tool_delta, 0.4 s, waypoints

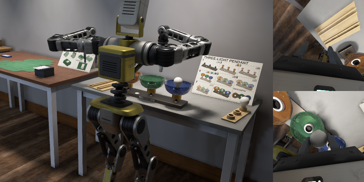R 181 355 1739, 0 100 0, 94 0 34, 53. L -310 402 1907, 0 100 0, 100 0 6, 66. Base. Camera 599, 1 30 95, 100 -5 0

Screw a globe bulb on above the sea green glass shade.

R502444540500500466494 L500500500
